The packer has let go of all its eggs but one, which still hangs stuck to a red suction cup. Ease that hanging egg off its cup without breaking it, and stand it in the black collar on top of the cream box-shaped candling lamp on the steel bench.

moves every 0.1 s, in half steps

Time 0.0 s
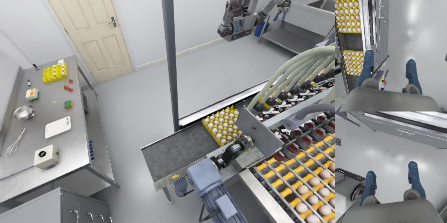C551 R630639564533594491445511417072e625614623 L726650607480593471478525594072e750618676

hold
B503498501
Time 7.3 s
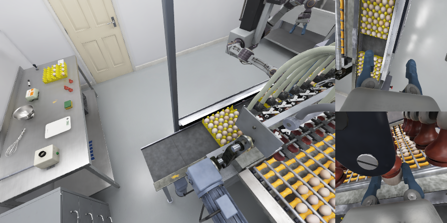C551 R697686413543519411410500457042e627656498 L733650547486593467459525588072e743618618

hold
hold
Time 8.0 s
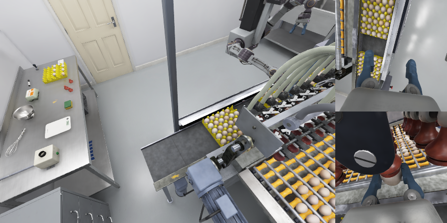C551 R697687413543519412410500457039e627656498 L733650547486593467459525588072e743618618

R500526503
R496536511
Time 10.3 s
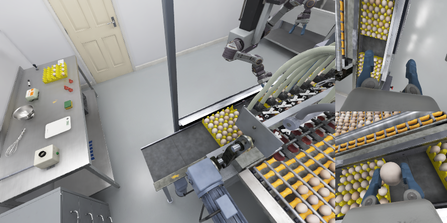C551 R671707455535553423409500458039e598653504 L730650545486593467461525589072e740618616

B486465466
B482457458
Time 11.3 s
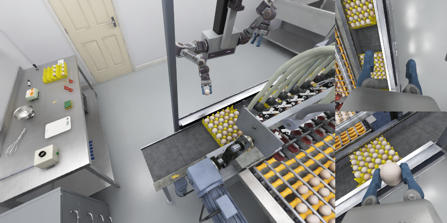C551 R553707458503553415400500496039e505653531 L642650518474593476498525597072e679618580

B481455456
B485463464
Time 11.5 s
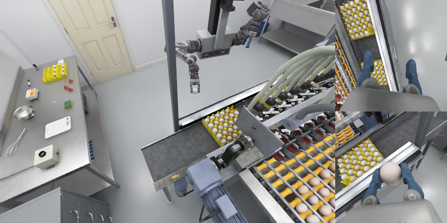C551 R537707462499553415400500501039e489653539 L629650517473593477503525597072e667618576

B489473472
B493482482
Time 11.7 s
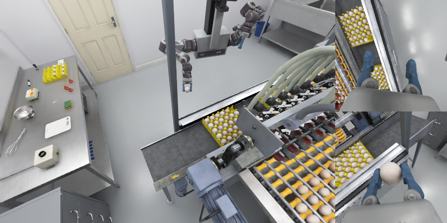C551 R522707466494553415400500506039e480653545 L617650517472593478508525597072e659618574

B497492492
B500497498
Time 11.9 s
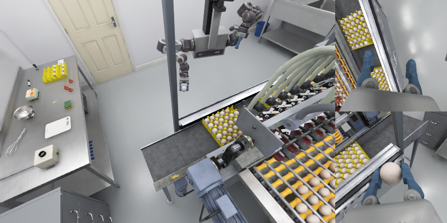C551 R516707469492553416400500509039e477653547 L612650517471593479510525596072e656618574

B502495500
B504490500
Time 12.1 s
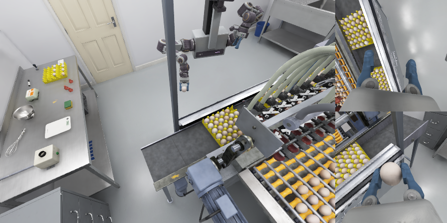C551 R516707468492553416400500509039e476653547 L611650516471593479510525596072e656618573

B506484500
B507479500
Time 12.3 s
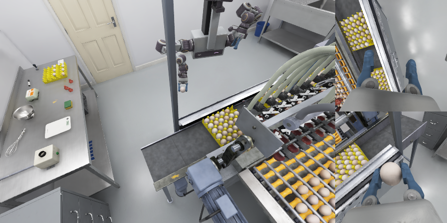C551 R512707467492553416400500509039e473653545 L608650515471593479510525596072e653618572

B509475500
B510471500
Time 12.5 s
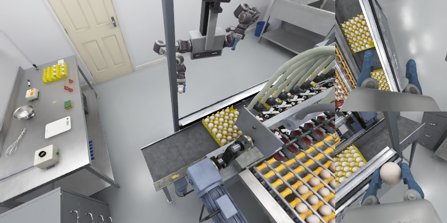C551 R509707465492553416400500509039e468653543 L605650513471593479510525596072e648618569

B512467500
B513463500
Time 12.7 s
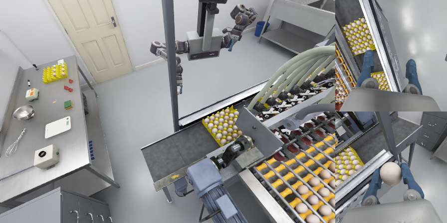C551 R501707461492553416400500509039e461653539 L596650509471593479510525596072e641618566

B515459500
B516455501
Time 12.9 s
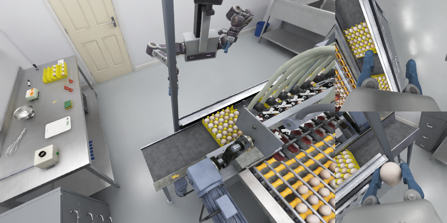C551 R492707457492553416400500509039e453653535 L588650505471593479510525596072e633618562

B517451501
B518448500
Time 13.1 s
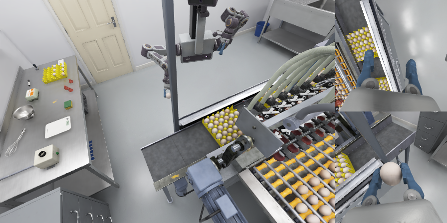C551 R482707451492553416400500509039e443653530 L578650500471593479510525596072e622618557

B520445500
B521443500
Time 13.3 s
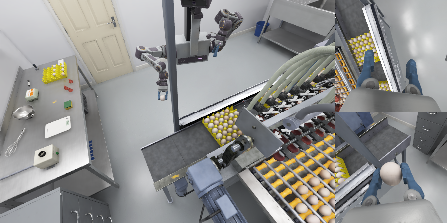C551 R471707446492553416400500509039e431653524 L566650494471593479510525596072e611618551

B522440500
B522438500
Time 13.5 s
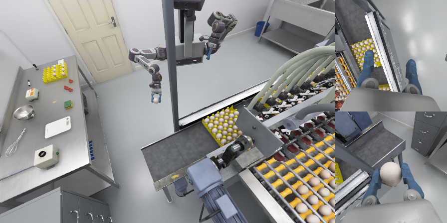C551 R458707440492553416400500509039e419653518 L554650488471593479510525596072e599618545

B523436500
B524434500
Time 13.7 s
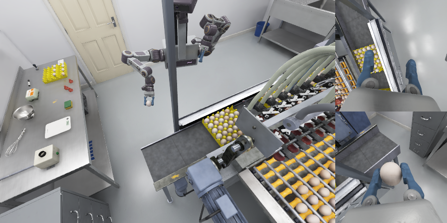C551 R445707433492553416400500509039e405653512 L540650481471593479510525596072e585618538

B524432501
B524431501
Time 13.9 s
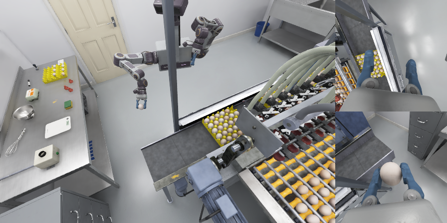C551 R431707426492553415400500509039e391653504 L526650474471593479510525596072e571618531

B525431500
B525431500
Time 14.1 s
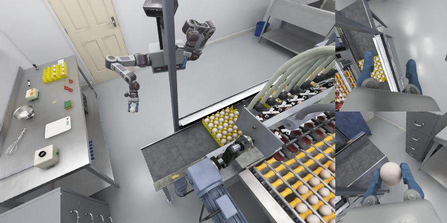C551 R420707421493553416400500509039e377653497 L515650469471593479510525596072e556618524

B525430500
B525430500
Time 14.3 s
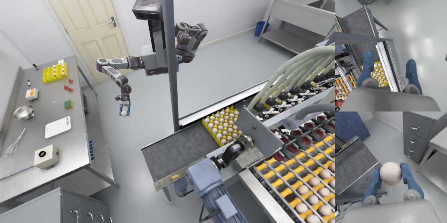C551 R402707411493553416400500509039e362653490 L497650460471593479510525596072e542618517

B525431500
B524432501
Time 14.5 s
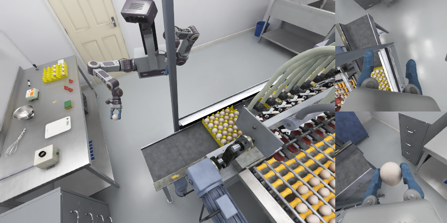C551 R387707404493553415400500509039e348653483 L482650452471593479510525596072e527618510

B524434501
B523435500
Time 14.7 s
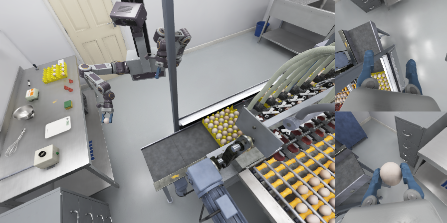C551 R373707397493553416400500508039e334653475 L469650446471593479510525596072e513618503

B523436500
B522438500
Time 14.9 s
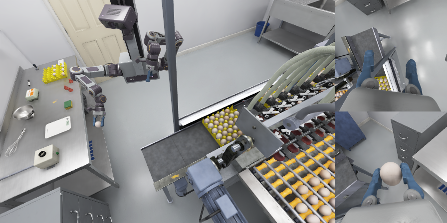C551 R360707390493553416400500508039e320653469 L455650439471593479510525596072e500618496

B521441500
B520444500
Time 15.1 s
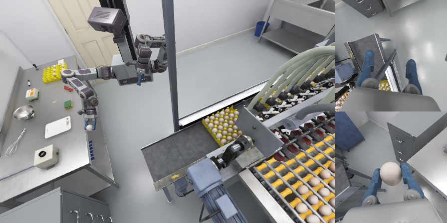C551 R347707384493553415400500508039e308653463 L443650433471593479510525596072e487618490

B519447500
B518450500
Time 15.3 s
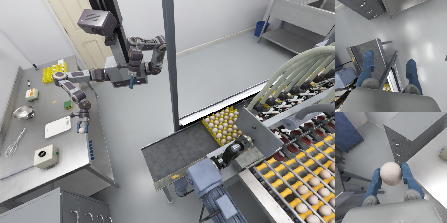C551 R336707378493553415400500508039e296653457 L431650427471593479510525596072e476618484

B517453500
B516457501
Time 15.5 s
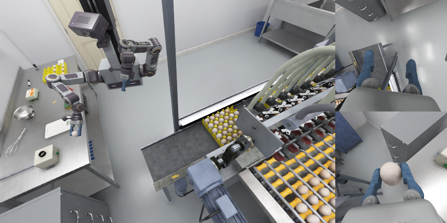C551 R326707373493553416400500508039e286653452 L421650422471593479510525596072e466618479

B514461501
B513465500
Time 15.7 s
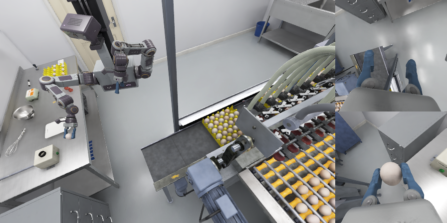C551 R318707369493553415400500508039e278653448 L413650418471593479509525596072e458618475

B511469500
B509473500
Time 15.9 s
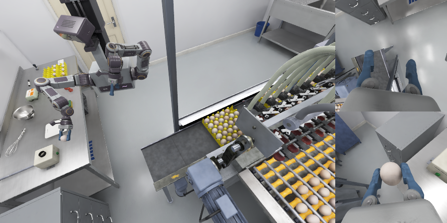C551 R311707366493553415400500508039e271653444 L406650414471593479510525596072e451618472

B508477500
B507482500
